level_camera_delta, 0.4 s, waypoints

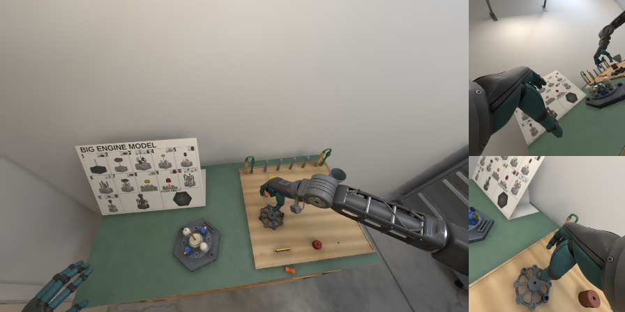R 128 620 280, -21 97 -13, -54 0 84, 36, tips 15 11 125, 15 82 125, 7 43 74, -10 40 66. L -390 571 16, 34 64 68, -27 76 -58, 96, tips 15 12 123, 21 -106 124, 4 -106 125, -13 -107 122. Base. Camera 721, 0 78 62, 100 0 0

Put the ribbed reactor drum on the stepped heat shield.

R643529568503471497501t500500500i500500500m500500500r500500500 L500500500 B500500500
